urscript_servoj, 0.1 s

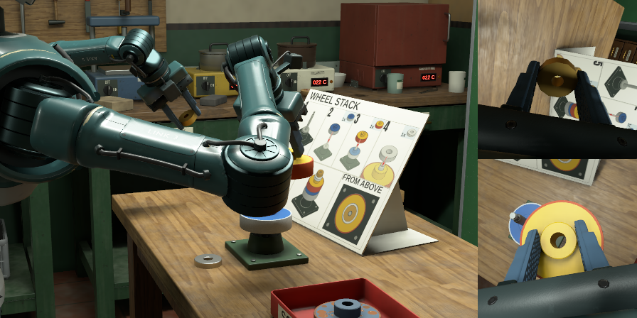R joints 73 41 -58 116 -114 84 34, 498 -97 231, 50 34 -80, 56 -83 0, 39. L joints 91 76 -82 125 -119 81 139, 478 345 218, 59 17 -79, 80 -8 59, 40. Torso joints 381. Base. Camera -119 -1277 513, 40 89 -22, 91 -41 0
servoj([1.2817, 0.7165, -1.0138, 2.0313, -1.9872, 1.4590, 0.5904]) # right
rq_move(164) # right
servoj([1.5892, 1.3181, -1.4267, 2.1788, -2.0785, 1.4174, 2.4227]) # left
rq_move(162) # left
set_torso([0.381])
set_base([0.000, 0.000, 0.0000])

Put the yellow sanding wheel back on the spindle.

servoj([1.3267, 0.5526, -1.0581, 1.9483, -2.0286, 1.4776, 0.6153]) # right
rq_move(187) # right
servoj([1.5899, 1.3191, -1.4257, 2.1804, -2.0780, 1.4176, 2.4227]) # left
rq_move(254) # left
set_base([0.000, 0.000, 0.0001])
